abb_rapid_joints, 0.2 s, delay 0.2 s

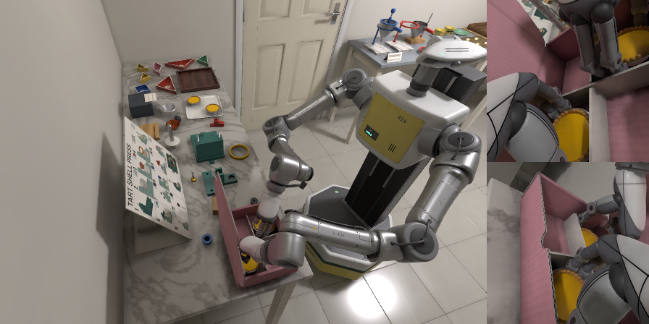R joints 60 21 -51 96 37 -80 26, 701 40 827, 12 -13 -98, 75 66 0, 61, tips 12 12 134, 26 89 135, 7 89 135, -11 45 66. L joints 69 35 -49 66 84 -64 -40, 818 130 827, 17 5 -98, -30 95 0, 59, tips 12 -9 134, 26 -84 136, 7 -84 136, -11 -45 66. Torso joints 588. Base. Camera 1034 428 1680, -36 -59 -73, -87 49 3
T_ROB_R: MoveAbsJ [59.7,21.2,-51.1,95.9,36.7,-79.8,26.4], vmax, fine, tool0;
T_ROB_R: g_MoveTo 60.8;
T_ROB_R: Set_thumb [12.3,12.4,134.1];
T_ROB_R: Set_index [25.9,89.5,135.4];
T_ROB_R: Set_middle [6.7,89.4,135.1];
T_ROB_R: Set_ring [-10.7,44.5,65.7];
T_ROB_L: MoveAbsJ [68.8,35.0,-49.4,66.3,84.2,-63.6,-39.6], vmax, fine, tool0;
T_ROB_L: g_MoveTo 58.6;
T_ROB_L: Set_thumb [11.8,-8.8,133.7];
T_ROB_L: Set_index [26.3,-83.7,135.9];
T_ROB_L: Set_middle [6.8,-83.5,135.6];
T_ROB_L: Set_ring [-10.6,-44.6,65.8];
Set_torso [587.6];
Set_base [0.0,0.0,0.0];

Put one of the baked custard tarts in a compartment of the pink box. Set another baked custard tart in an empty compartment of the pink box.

T_ROB_R: MoveAbsJ [59.9,21.2,-51.0,95.9,36.8,-80.0,26.4], vmax, fine, tool0;
T_ROB_R: g_MoveTo 67.8;
T_ROB_R: Set_thumb [11.2,7.7,134.1];
T_ROB_R: Set_index [25.9,94.5,135.4];
T_ROB_R: Set_middle [6.8,94.4,135.1];
T_ROB_R: Set_ring [-10.6,44.6,65.6];
T_ROB_L: MoveAbsJ [69.0,35.1,-49.3,66.2,84.3,-63.9,-39.6], vmax, fine, tool0;
T_ROB_L: g_MoveTo 65.5;
T_ROB_L: Set_thumb [10.7,-4.1,133.7];
T_ROB_L: Set_index [26.3,-88.5,135.9];
T_ROB_L: Set_middle [6.8,-88.7,135.6];
Set_base [0.0,-0.1,0.0];
